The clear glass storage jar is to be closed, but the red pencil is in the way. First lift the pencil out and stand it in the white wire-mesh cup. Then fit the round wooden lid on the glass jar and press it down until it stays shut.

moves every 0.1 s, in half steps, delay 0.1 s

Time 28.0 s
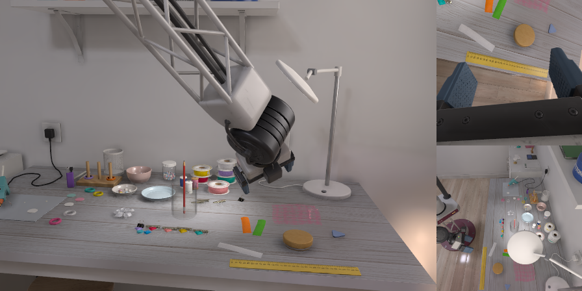C515 R527570440515567572588457521094e419435340

hold
R495502507498496496500
R484504516495488489496
R469508528489478479500
R459512539484468472496
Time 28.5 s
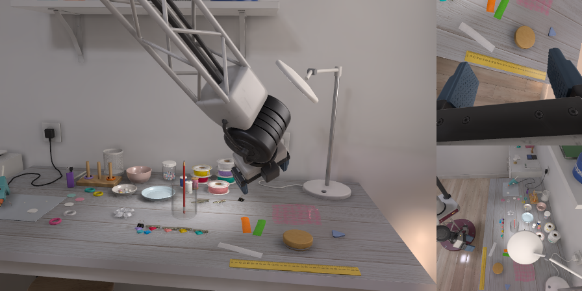C515 R525571442515569571584453528090e419435340

R452514548482462468500
R446516553482458466497
R446516551482458466500
R446518551482458466497
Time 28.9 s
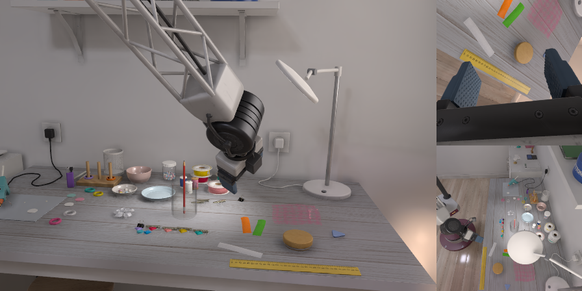C515 R514574453512575565558441556083e416435344

R446516553482456466500
R446516553482454466497
R448514551482454468500
R448514551482456468497
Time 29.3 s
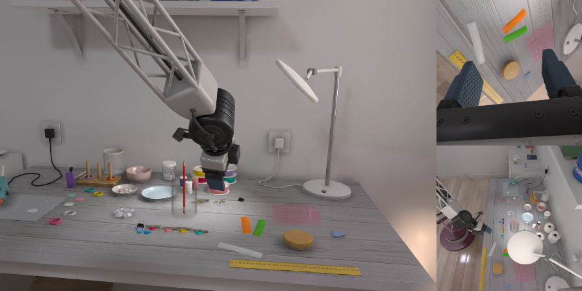C515 R503578464512580558520441578077e413436349

R448516553482454470500
R448516553482454470496
R448516551482454470500
R448514551484452470497
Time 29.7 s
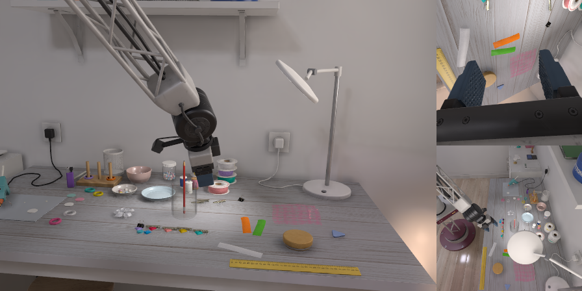C515 R491581476512585551479452585070e412437356

R448516551482452472500
R446514551482452472497
R448514551482452472500
R448516551483452474497
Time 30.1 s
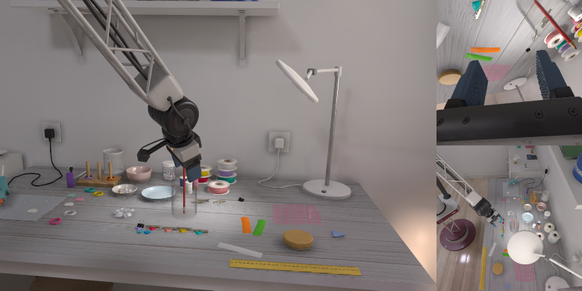C515 R480584487514589544440472575064e409438364

R450514551483454476500
R454512548485456476500
R461510539487462479500
R471508528490472487500
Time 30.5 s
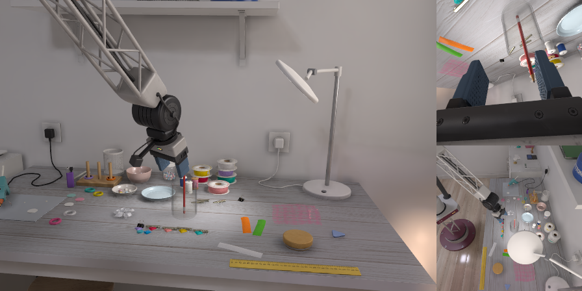C515 R470587497517591538415494553061e407440372

R484506516493484493500
hold
hold
R502500502502500500495
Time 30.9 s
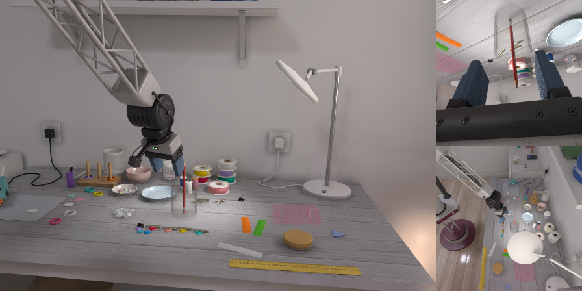C515 R467588500518592536410500544061e406441375

R508508515
R514518531500500500488
R522528548
R528536561500500500481
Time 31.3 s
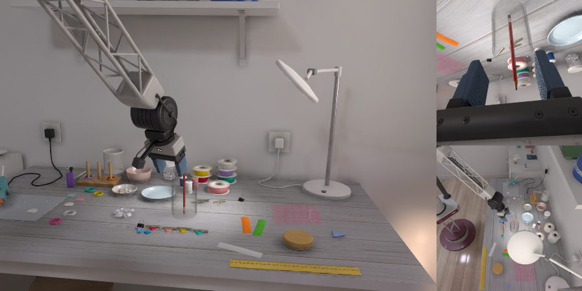C515 R469591505518591536410500543056e408443378

R528534563
R525528553500500500494
R521520542
R516516530
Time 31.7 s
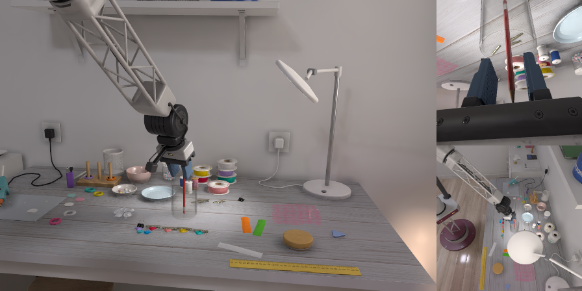C515 R475597517518592536410500543036e413450390

R508506517
hold
R500500502
R500502500500500500464
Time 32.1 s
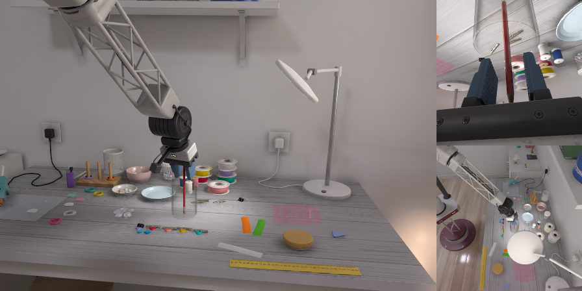C515 R477599520518592536410500543036e415453394

hold
hold
hold
hold
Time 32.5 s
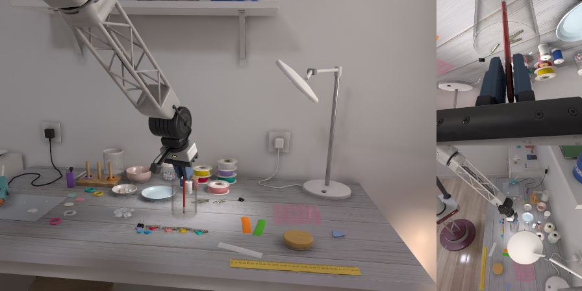C515 R477599520518592536410500543007e415453394

hold
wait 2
R500480500
R500456500
R500428502
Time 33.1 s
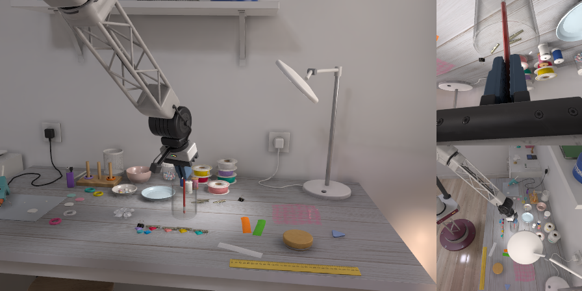C515 R476598520518592536410500543007e415452394

R500410502
R502394502
R499396504
R479410527502494500500
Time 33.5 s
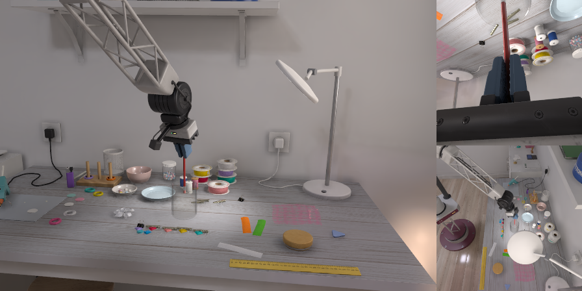C515 R477579520518592536410500543007e411446386

R456432552502490500500
R440464568502490500500
R433484577502492500500
R428498582502492500500
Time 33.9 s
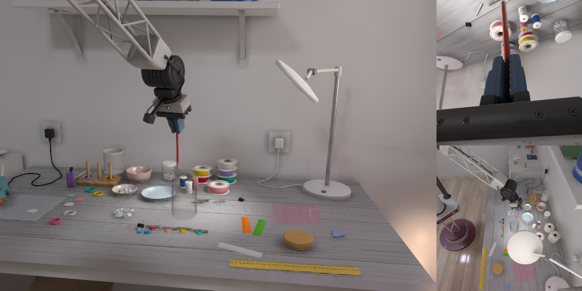C515 R469564530516591538408500538007e406443385

R428500584502490500500
R428500584502490500500
R428500582502492500500
R428502582502492500500
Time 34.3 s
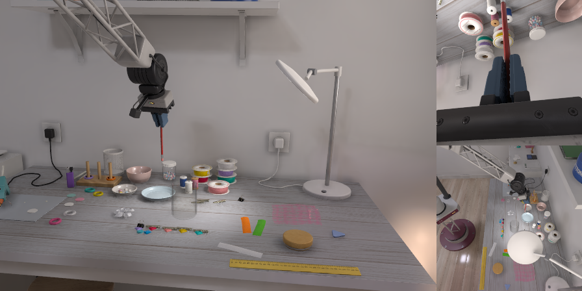C515 R453564548514591540405500532007e403448395

R430500581504490500500
R428500582504490500500
R428500582502492500500
R430500581502492500500
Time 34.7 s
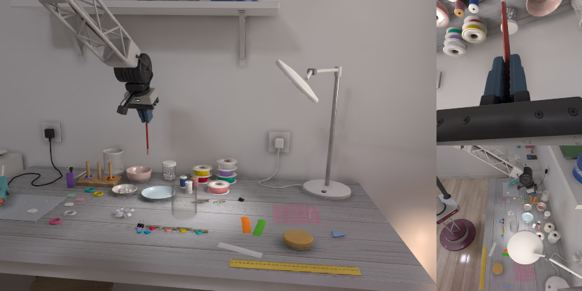C515 R438564566511590542403500526007e398454406

R428500582502490500500
R428502582502490500500
R428500584502492500500
R428498582504492500500
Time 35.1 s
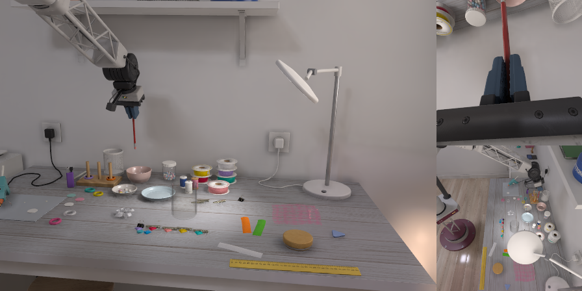C515 R422564584509590543402500520007e393462418

R428500582504492500500
R428500582502490502500
R430504581502492502500
R433508577502492500500
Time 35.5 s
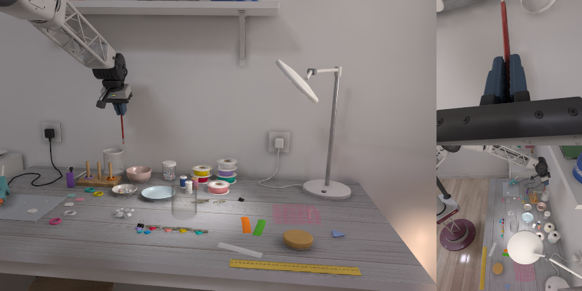C515 R407564602506589545401500513007e388472431

R440518568502492500500
R460524547504492500500
R477526527502494500500
R491518511
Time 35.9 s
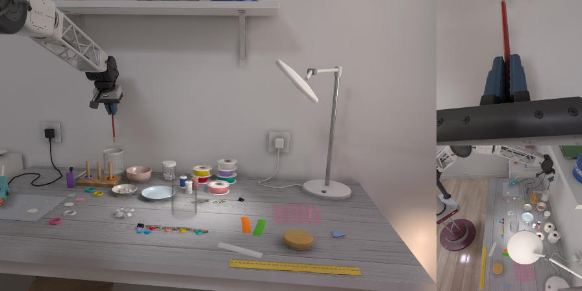C515 R394567616504588547400500508007e383483441

R498508502
R502500498502500500500
hold
hold
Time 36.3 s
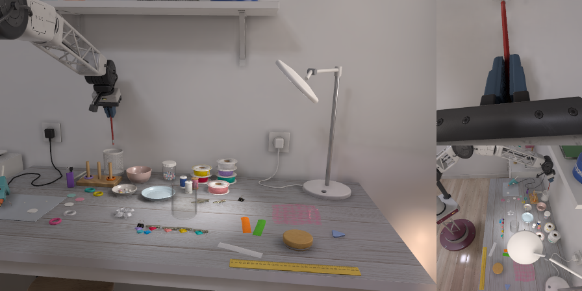C515 R393570617503588547400500506006e383485443

R500514500
R500532500
R498556500
R498570500
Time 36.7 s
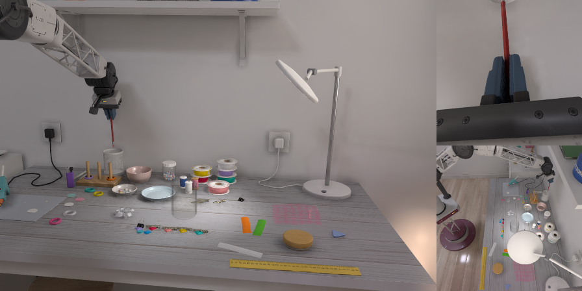C515 R393573617503588547400500506006e383486443

R498582498
R500580498
R500566500
R500552500
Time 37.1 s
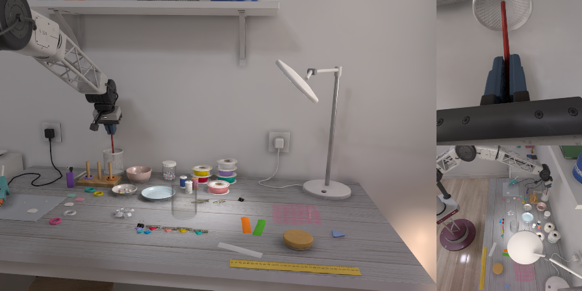C515 R393589617503588548400500506006e383491447

R500540500
R500532498500498500534
R500516500
R500504500500500500500
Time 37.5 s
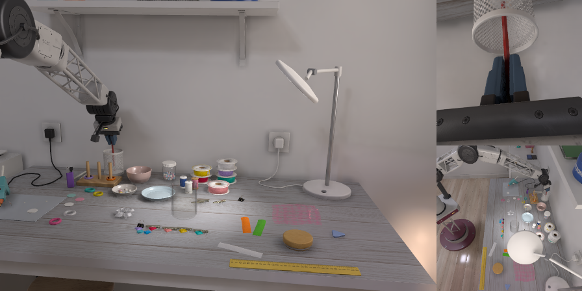C515 R393598617503588548400500506006e383495449

hold
hold
hold
hold
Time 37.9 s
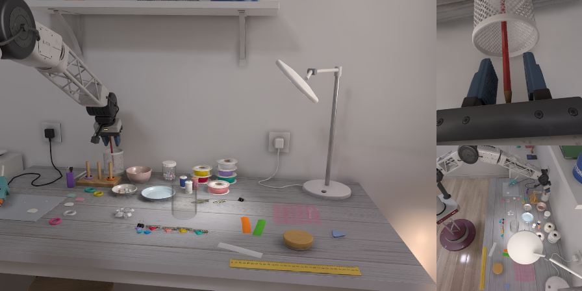C515 R393599617503588547400500506040e383495449

hold
hold
hold
R499480494500500500508
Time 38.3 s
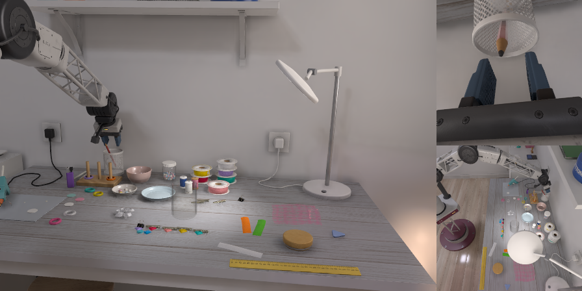C515 R393599617503588547400500506040e383495449

R500458488500500500528
R507432475
R517428460498502500531
R541438444498506500500e516428450
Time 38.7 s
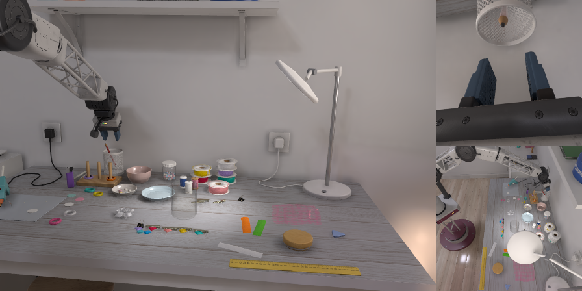C515 R393591614503588548400500506040e383489445

R562466432498510500521
R575490424498510500500
R579500426500510500500
R583508425498512500500
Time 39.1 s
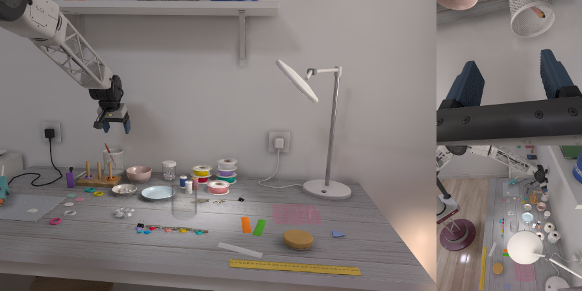C515 R405582600505588547401500512073e388475434

R581508425498512500500
R582506427498510500500
R580508428498510500504
R581508425498512500500
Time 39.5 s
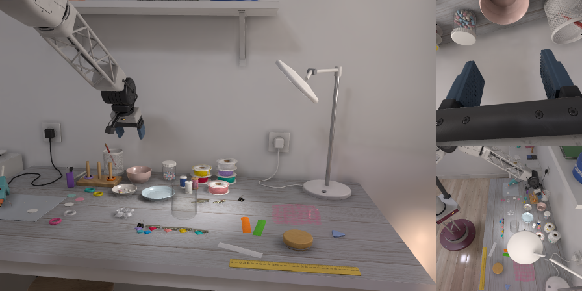C515 R423584584509589546402500520073e394467424

R581508425498512500505
R581508425498512500500
R582506427498512500500
R582506427498510498500
